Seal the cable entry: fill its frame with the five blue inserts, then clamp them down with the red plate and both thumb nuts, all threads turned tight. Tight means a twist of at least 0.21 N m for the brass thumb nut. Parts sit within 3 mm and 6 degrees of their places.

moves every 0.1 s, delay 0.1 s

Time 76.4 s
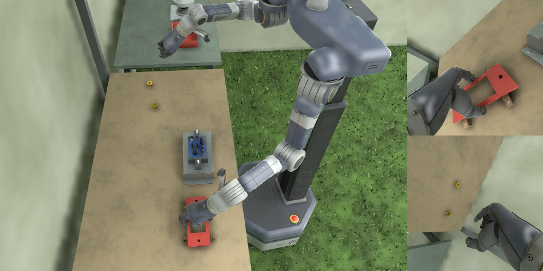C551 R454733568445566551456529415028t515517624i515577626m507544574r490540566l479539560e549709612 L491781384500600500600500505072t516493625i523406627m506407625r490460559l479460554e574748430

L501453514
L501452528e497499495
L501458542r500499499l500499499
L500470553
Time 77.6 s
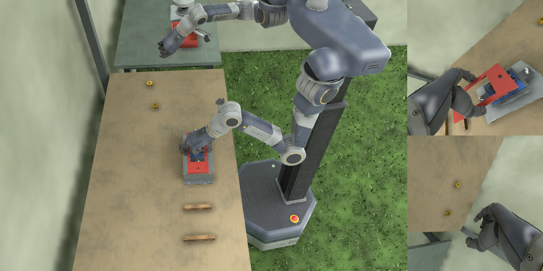C551 R454733568445566551456529415028t515517624i515577626m507544574r490540566l479539560e549709612 L491754444500600500600500504072t516493625i523406627m506407625r490458556l478458551e578750438

L501505525
L500503512
hold
L501499499
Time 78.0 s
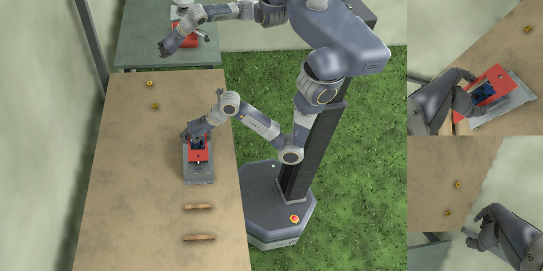C551 R454733568445566551456529415028t515517624i515577626m507544574r490540566l479539560e549709612 L491756456500600500600500504072t516493625i523406627m506407625r490458556l478458551e578750438

Lt499472497i500507501r500499499
hold
L501501500499500500500
L501504500498501500500
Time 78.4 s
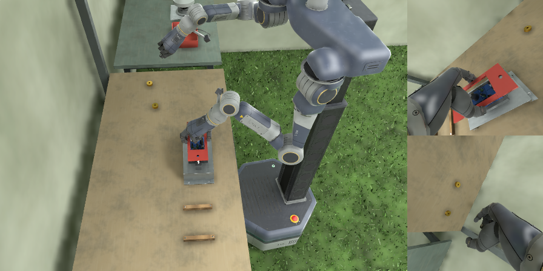C551 R454733568445566551456529415028t515517624i515577626m507544574r490540566l479539560e549709612 L491756456500600500600500503072t515493625i523406627m506407625r490457556l478458551e578750438

L501506500
L502508500
L502510499
L501510499
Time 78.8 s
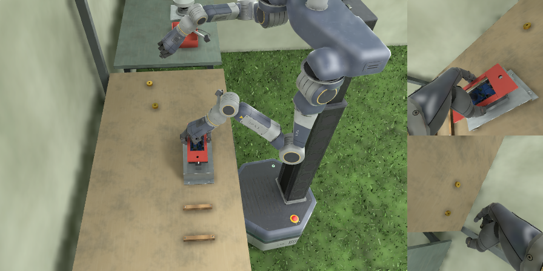C551 R454733568445566551456529415028t515517624i515577626m507544574r490540566l479539560e549709612 L491759457500600499600500503072t515493625i523406627m506407625r490457556l478458551e580750439

L501509499
L501510500
L501509499
L501507499500500500500
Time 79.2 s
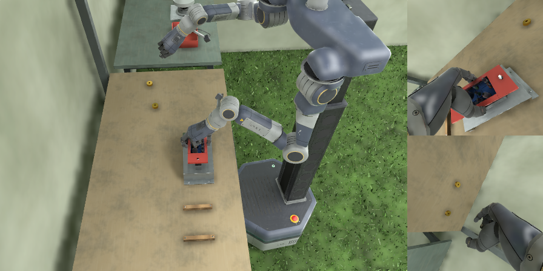C551 R454733568445566551456529415028t515517624i515577626m507544574r490540566l479539560e549709612 L491764457500600498600500503072t515493625i523406627m506407625r490457556l478458551e583750440

L501504499
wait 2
Lt500482499i500505501m500513499
Lt500496500i500501500m500503500
Lt500501500i500499500m500499500
Lt500502500i500498500m500498500
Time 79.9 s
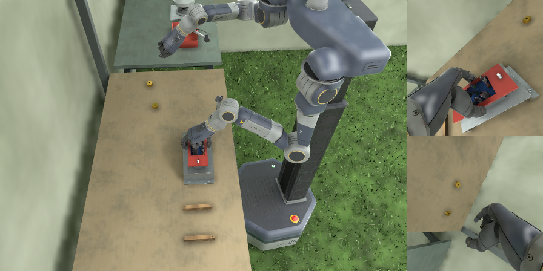C551 R454733568445566551456529415028t515517624i515577626m507544574r490540566l479539560e549709612 L491766457500600498600500503074t515495625i523406627m506407625r490457556l478458551e584750441

Lt500503500i500497500m500497500
Li500497499m500497500
Li499500500m500498500
Lt500506500i500499500r500501504l501502502
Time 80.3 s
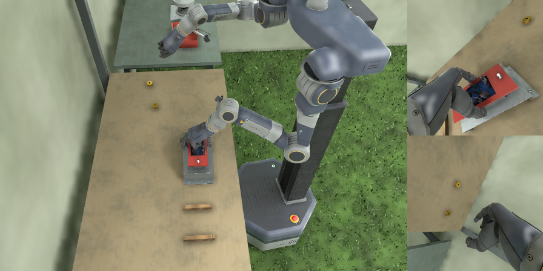C551 R454733568445566551456529415028t515517624i515577626m507544574r490540566l479539560e549709612 L491766457500600498600500503079t515498625i523404627m506403625r490457556l478458551e584750441

Li500498499
Rt499497501i501504501m499500505 Lr500502503l500501503
Rt499488502i503514502m499505523 Lr500502503l500501503
Rt500478500i505523500m498523542 Li501496498l500500503
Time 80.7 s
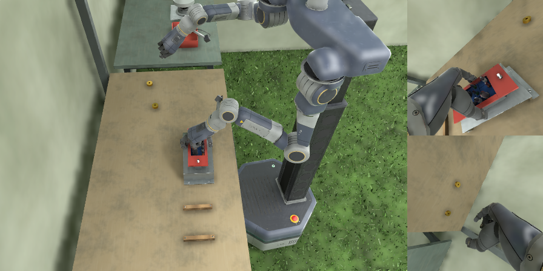C551 R454733568445566551456529415031t515515625i515579626m506543577r490540566l479539560e549709612 L491766457500600498600500503085t515503625i523405627m506403625r490459560l478460554e584750441

Rt500476498i508522498m498554544 Li501495498r500500502
Rt500482497i506515497m498554527 Li501494497
Rt500491498m503539508 Li501494496
Rm503517500 Li500497498
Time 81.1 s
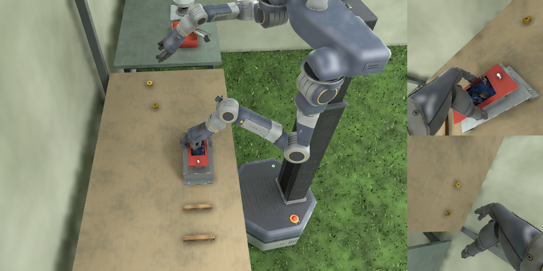C551 R454733568445566551456529415096t515489623i523604625m504596626r490540566l479539560e549709612 L491766457500600498600500503086t515504625i523403627m506403625r490460562l478460556e584750441

Li500501499r500500502l501500501
R501500498t500504501i500493501m501496499 L501498499i500503500l500500502
R498504493496501498500t500511501i500485501m500488499e494499499 L501490499r500500502
R495510487492503494500t500512501i500486501 L501479498500499501500i500501500r500500502
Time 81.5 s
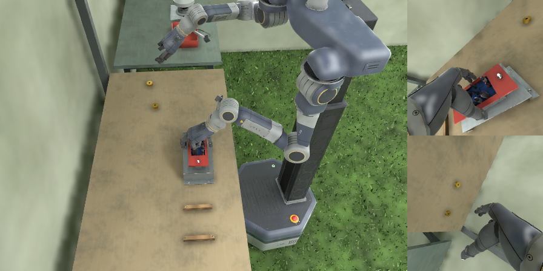C551 R453734568445567550456528415096t515490624i523601625m506603625r490540566l479539560e549709612 L491765457500600498600500503086t515504625i524403625m506403625r490460564l478460558e584750440

R489519476486505490500t500513500i500488500m500487500 L502464491500496503500r500500502
R485527466480507486500t500511500i500488500m500487501 L502455480500491506500l501501501
R483531461478508484500t500513500i500489500m500488501 L503460463502484512500
R482534459478509483500t500513500i500489500m500488500 L504470448503477517500
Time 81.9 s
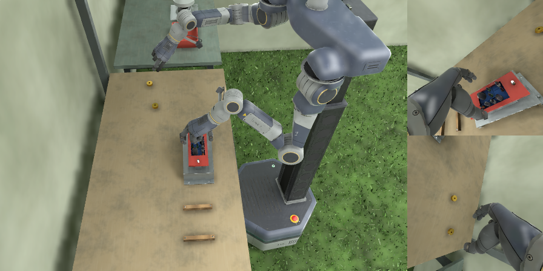C551 R448744556463586535452515414063t515506624i523583626m506586625r490540566l479539560e539712607 L491749450493600498599508513086t515504625i524403625m506403625r490460566l478461559e578750438

R483537460478509482500t500510500i500495500m500495500 L505480440505473519500
R484539463480509483500t500503500i500496500m500494500e474511472 L505486437507472521500
R486538470484508485500t500502500m500497500e479509474 L505489436509473521500
R489535477488506489500t500502500i500497500e485509477 L504490437510474521500
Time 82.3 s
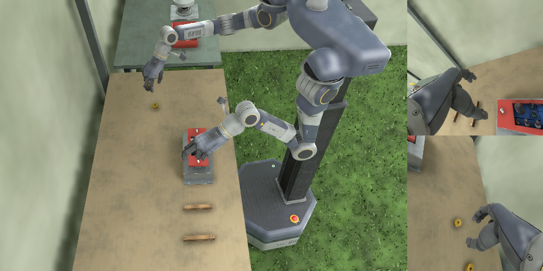C551 R441762538491599509442502418044t515517624i523576626m506577626r490540566l479539560e526718595 L491740424464593499579531552086t515504625i524403625m506403625r490460566l479461559e589750444

R494528487493504494500t500502500i501500500 L503491437513474521500
R498518495 L504492438515475521500
R501508499i500501500 L504492443515478520500
L504493450514482518500
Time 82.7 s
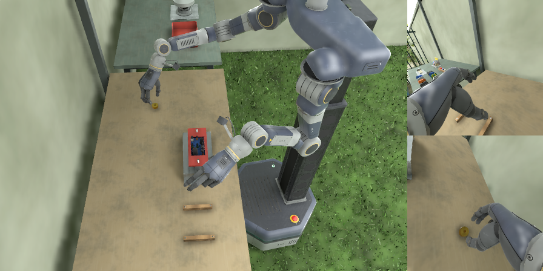C551 R439773532500600500438500421041t515519624i524575626m506575625r490540566l479539560e522721588 L491736396437578499542535584086t515504625i524403625m506403625r490460566l479461559e593750448

R501499500500500500500 L503495463511488513500
L502497477507493508500
L501498489503496504500
R501499501
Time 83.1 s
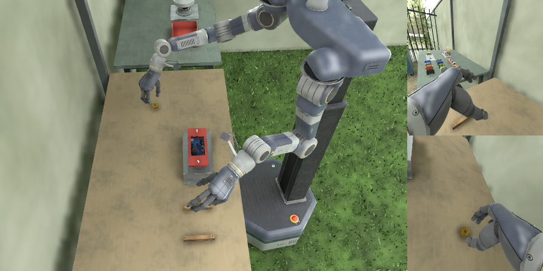C551 R439773532500600500438500421041t515519624i524575626m506575625r490540566l479539560e522722587 L491733382425566498522527594086t515504625i524403625m506403625r490460566l479461559e589750446

L501500500
hold
L501500500
hold
R501499499
hold
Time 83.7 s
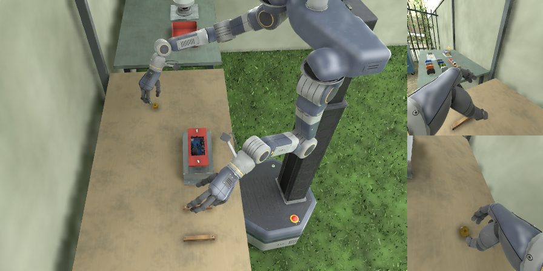C551 R439773532500600500438500421041t515519624i524575626m506575625r490540566l479539560e522722587 L490733382425566498521527594086t515504625i524403625m506403625r490460566l479461559e589750446

R501499499
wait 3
R503508499t500505500i500495500m500495500
R504517499
R503521499t500505500i500494500m500495500
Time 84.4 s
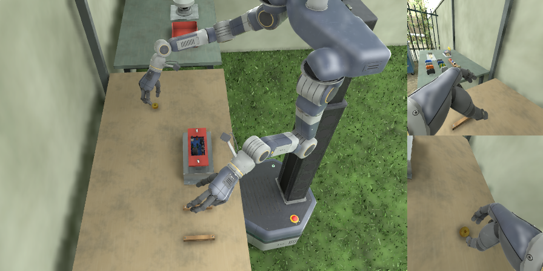C551 R439775532500600500438500421040t515519625i523574626m506574625r490540566l479539560e523722587 L490733382425566498521527594086t515504625i524403625m506403625r490460566l479461559e589750446

R502520499t500505500i500494500m500495500
R502515499t500504500i500494500m500495500
R501509500t500505500i500494500m500495500
Rt500505500i500494500m500495500
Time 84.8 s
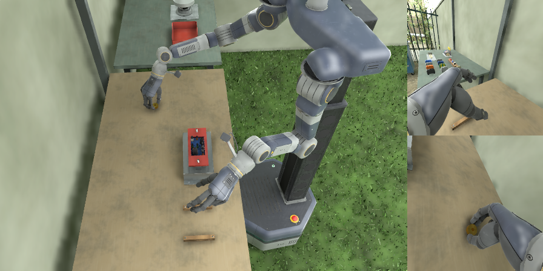C551 R439783532500600500438500421026t515526625i524566626m506567626r490540566l479539560e524725584 L490733382425566498521527594086t515504625i524403625m506403625r490460566l479461559e589750446

R501500500t500503499i500498499m500499499
Rt500507498i499497499m500497499r500500498l500501499
Rt501513496i499495498m500495497r500500497l501500497
Rt501513496i499494498
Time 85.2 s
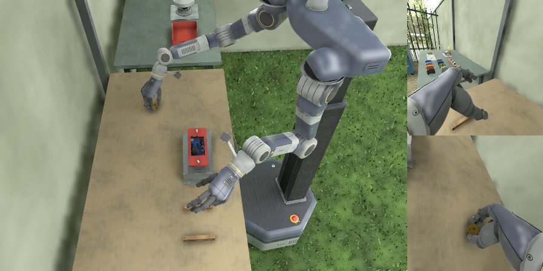C551 R439784532500600500438500421023t515527624i524564626m506566625r490540565l478539559e524726584 L490733382425566498521527594086t515504625i524403625m506403625r490460566l479461559e589750446

Rt501514497i499493498m500493498r500500497l501501497
Rt501513497i499493498r500500497l501500497
Rl500500498
R501498500t501514496i499492498m499492497r500500497l500500498
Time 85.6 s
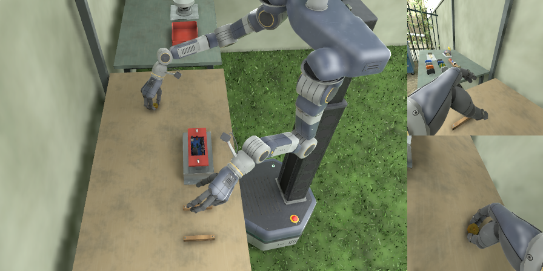C551 R439784532500600500438500421021t515528624i524564625m507565625r490540561l479539555e524726584 L490733382425566498521527594086t515504625i524403625m506403625r490460566l479461559e589750446

R502488500l500500498
R502475498i499493498r500501497l500501498e497491508
R506460490l500501498e495487510
R513450479e493486509
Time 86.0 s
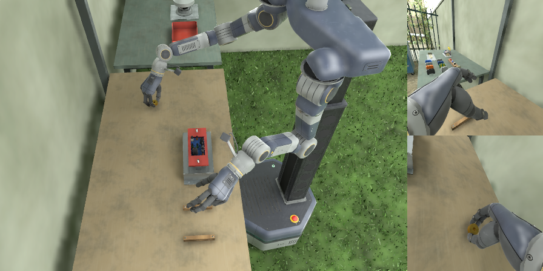C551 R440777531500600500438500421021t515528624i524563625m506565625r490541558l479540553e524724586 L490733382425566498521527594086t515504625i524403625m506403625r490460566l479461559e589750446

R520452466500499500500r499501498l500501499
R526462455
R530473447500498500500
R532481444r500502499l500501499e485497485
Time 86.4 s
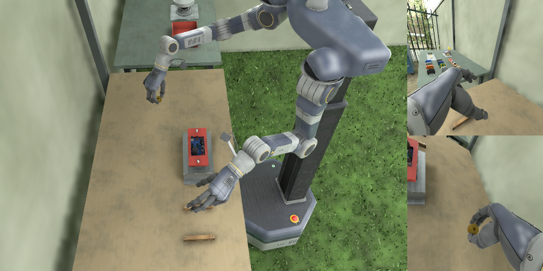C551 R449758515500600500439500421021t515528624i524563625m506565625r490542556l478541551e521720588 L491733382425566498521527594086t515504625i524403625m506403625r490460566l479461559e589750446

R534488443500499500500e484498481
R534492443500498500500e483500475
R534496443e483501470
R534498443499499500500e483500466
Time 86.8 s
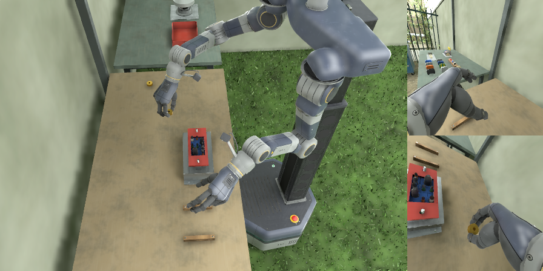C551 R463753489500600501442500419021t515528624i524563625m506565625r490543556l478542551e514719579 L490733382425566498521527594086t515504625i524403625m506403625r490460566l479461559e589750446

R534499442499498500500
R533499442
R533499443500499500500
R533499444500498500500e489494452
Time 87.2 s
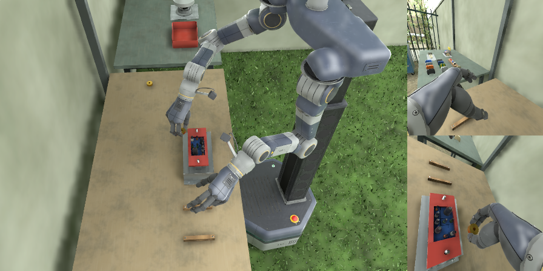C551 R477753463500600500443500418021t515528624i524563625m506565625r490543556l478542551e507719562 L490733382425566498521527594086t515504625i524403625m506403625r490460566l479461559e589750446

R532501447e492493454
R528503453499499500500e497495458
R520505467e501498470
R512506481
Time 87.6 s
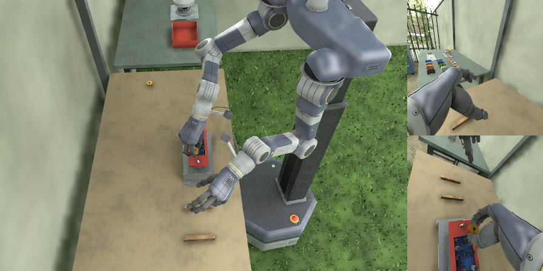C551 R490755440500600501445501416021t515528624i524563625m506565625r490543556l478542550e503717541 L491733381425566498521527594086t515504625i524403625m506403625r490460566l479461559e589750446

R506505493
hold
hold
hold
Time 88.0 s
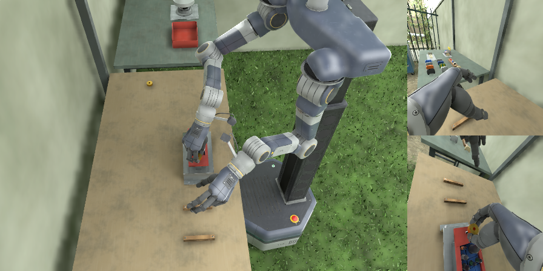C551 R492756436500600500445500416021t515528624i524563625m506565625r490543556l478542551e504717537 L490733382425566498521527594086t515504625i524403625m506403625r490460566l479461559e589750446

R501499501
hold
hold
R501499502
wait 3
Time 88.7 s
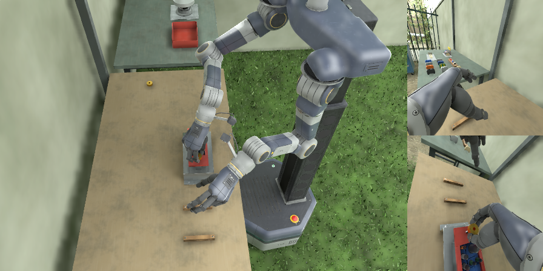C551 R492756437500600500445500416021t515528624i524563625m506565625r490543556l478542551e504717537 L490733382425566498521527594086t515504625i524403625m506403625r490460566l479461559e589750446

R501501501500500501500
R501504501
R501507501t500514496
R501508502
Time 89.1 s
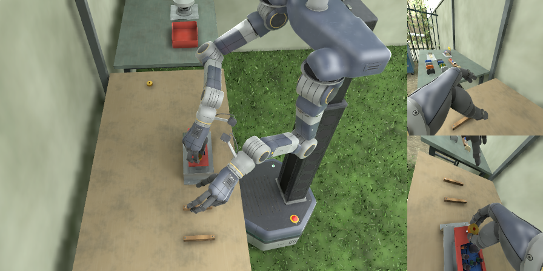C551 R492758437499600500445500416021t515528624i524563625m506565625r490543556l478542551e504718537 L490733381425566498521527594086t515504625i524403625m506403625r490460566l479461559e589750446

R501508502
R501506501500501500500
R501503501500505500500
R501500501500512500500
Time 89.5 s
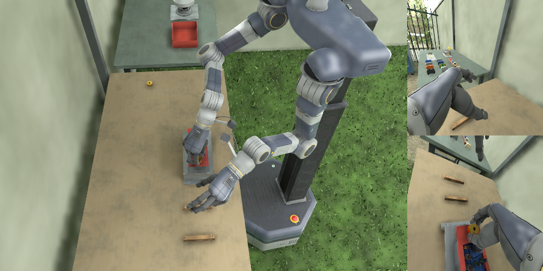C551 R492761437499600500444500417021t515528624i524563625m506565625r490543556l478542551e505719537 L490733382425566498521527594086t515504625i524403625m506403625r490460566l479461559e589750446

R501500501500527500500
R500500501500540500500e509502472
R500500501500544501500
R500500501500542501500
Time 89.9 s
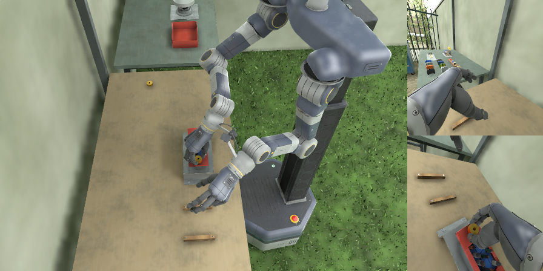C551 R492761437500600500413500451021t515528624i524563625m506565625r490543556l478542551e508721530 L491733381425566498521527594086t515504625i524403625m506403625r490460566l479461559e589750446

R501500501500527500500
hold
hold
hold
